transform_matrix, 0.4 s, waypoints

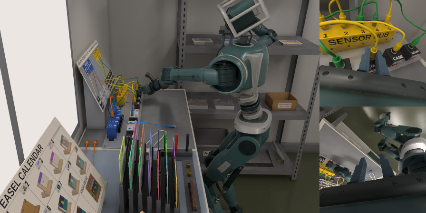R 187 -329 351, 3 28 -96, -100 3 -3, 32. L 670 -72 63, 91 -5 -42, -7 -100 -3, 14. Base. Camera -243 1587 807, 38 -83 -41, -91 -42 2
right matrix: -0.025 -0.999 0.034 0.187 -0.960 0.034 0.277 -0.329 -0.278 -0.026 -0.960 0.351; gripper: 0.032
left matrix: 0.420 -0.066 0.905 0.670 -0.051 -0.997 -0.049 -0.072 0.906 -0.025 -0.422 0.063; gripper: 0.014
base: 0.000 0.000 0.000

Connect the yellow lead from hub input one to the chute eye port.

right matrix: -0.025 -0.999 0.034 0.188 -0.960 0.034 0.277 -0.329 -0.278 -0.026 -0.960 0.351
left matrix: 0.420 -0.066 0.905 0.671 -0.052 -0.997 -0.049 -0.072 0.906 -0.027 -0.422 0.062; gripper: 0.027
